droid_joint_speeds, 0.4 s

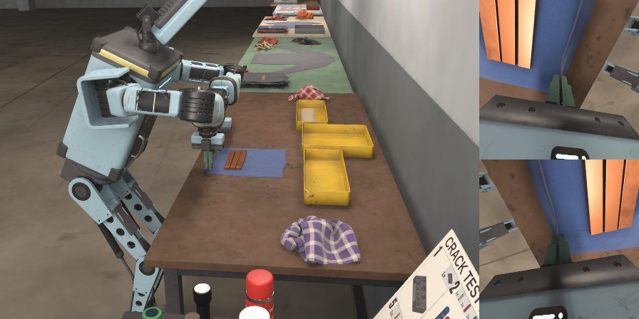R joints 121 29 -112 131 -98 72 13, 332 -100 13, -1 0 -100, 100 -3 -1, 2. L joints 104 31 -94 130 75 -89 11, 333 91 13, 1 0 -100, -100 -3 -1, 2. Torso joints 417. Base. Camera 661 -1750 701, -12 92 -37, 99 12 -1

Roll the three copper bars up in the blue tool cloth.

[0.02, 0.02, 0.03, -0.02, 0.08, 0.02, -0.05, 0.99, 0.03, -0.01, 0.03, -0.01, 0.06, -0.02, -0.01, 0.99, 0.000, 0.000, 0.000, 0.000]
